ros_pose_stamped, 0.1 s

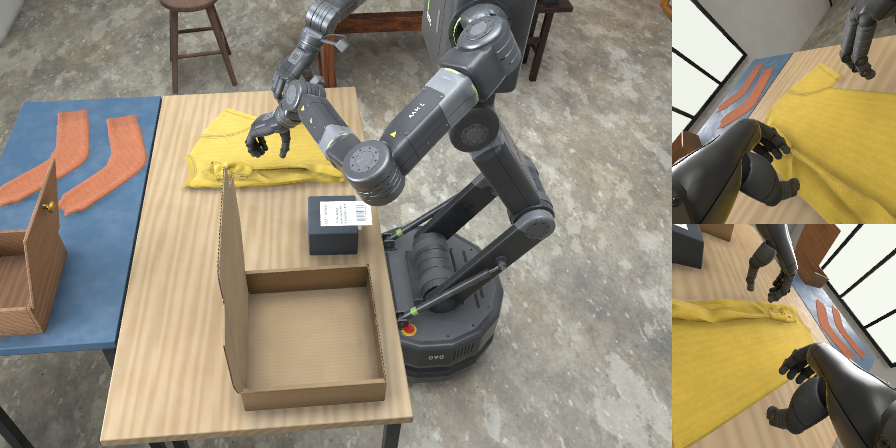R 385 -141 87, 0 0 -100, 80 59 0, 48, tips 15 15 124, 22 78 126, 4 79 125, -13 79 122, -28 81 109. L 450 66 87, 0 0 -100, -88 48 0, 36, tips 15 -21 125, 21 -72 125, 4 -72 125, -13 -73 122, -28 -75 109. Base. Camera 376 1269 1088, -5 -69 -73, -100 7 0
right_pose: {position: {x: 0.3854, y: -0.1410, z: 0.0873}, orientation: {x: 0.451, y: 0.893, z: 0.002, w: 0.000}}
right_gripper: {position: 0.0483}
right_thumb: {thumb_x: 0.0152, thumb_y: 0.0152, thumb_z: 0.1242}
right_index: {index_x: 0.0215, index_y: 0.0783, index_z: 0.1255}
right_middle: {middle_x: 0.0043, middle_y: 0.0787, middle_z: 0.1250}
right_ring: {ring_x: -0.0126, ring_y: 0.0789, ring_z: 0.1215}
right_little: {little_x: -0.0277, little_y: 0.0811, little_z: 0.1091}
left_pose: {position: {x: 0.4503, y: 0.0656, z: 0.0874}, orientation: {x: -0.509, y: 0.861, z: 0.002, w: 0.001}}
left_gripper: {position: 0.0359}
left_thumb: {thumb_x: 0.0150, thumb_y: -0.0210, thumb_z: 0.1247}
left_index: {index_x: 0.0211, index_y: -0.0719, index_z: 0.1255}
left_middle: {middle_x: 0.0040, middle_y: -0.0719, middle_z: 0.1252}
left_ring: {ring_x: -0.0127, ring_y: -0.0733, ring_z: 0.1216}
left_little: {little_x: -0.0278, little_y: -0.0750, little_z: 0.1090}
base: {forward: 0.0000, left: 0.0000, turn_left: 0.000}

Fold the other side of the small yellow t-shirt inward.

right_pose: {position: {x: 0.4126, y: -0.1643, z: 0.0873}, orientation: {x: 0.412, y: 0.911, z: 0.002, w: 0.000}}
right_gripper: {position: 0.0484}
right_thumb: {thumb_x: 0.0150, thumb_y: 0.0150, thumb_z: 0.1242}
right_index: {index_x: 0.0216, index_y: 0.0785, index_z: 0.1255}
right_middle: {middle_x: 0.0041, middle_y: 0.0787, middle_z: 0.1255}
right_ring: {ring_x: -0.0132, ring_y: 0.0786, ring_z: 0.1222}
right_little: {little_x: -0.0276, little_y: 0.0812, little_z: 0.1090}
left_pose: {position: {x: 0.4113, y: 0.0568, z: 0.0865}, orientation: {x: -0.448, y: 0.894, z: 0.002, w: 0.001}}
left_gripper: {position: 0.0361}
left_index: {index_x: 0.0211, index_y: -0.0721, index_z: 0.1256}
left_middle: {middle_x: 0.0040, middle_y: -0.0719, middle_z: 0.1253}
left_ring: {ring_x: -0.0127, ring_y: -0.0734, ring_z: 0.1215}
left_little: {little_x: -0.0278, little_y: -0.0749, little_z: 0.1090}
